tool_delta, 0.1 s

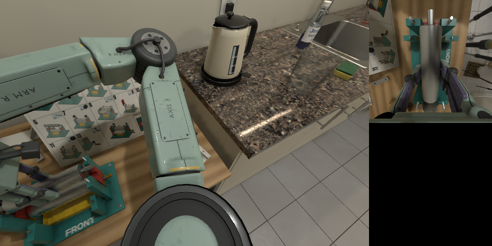R -329 385 110, 7 100 5, 46 1 -89, 39. Base. Head 2 52. Camera 1340, 0 79 62, 100 0 0

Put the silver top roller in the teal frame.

R500500503500500500492 B500500500
